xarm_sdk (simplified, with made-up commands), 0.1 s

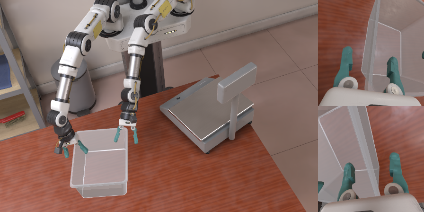R 538 -493 112, 27 13 -95, -27 -94 -21, 72. L 561 -277 116, 66 -38 -65, -34 -92 19, 72. Camera 1641 -392 1570, -63 16 -76, 33 94 -7
right.set_servo_cartesian([538.1, -492.8, 112.4, -167.8, -12.6, -18.5])
right.set_gripper_position(850)
left.set_servo_cartesian([560.7, -277.2, 116.0, 164.1, -47.4, -8.7])
left.set_gripper_position(850)

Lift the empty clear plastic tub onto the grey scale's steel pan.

right.set_servo_cartesian([538.5, -492.4, 111.3, -167.9, -12.8, -18.5])
left.set_servo_cartesian([560.3, -277.5, 114.6, 163.9, -47.5, -8.7])
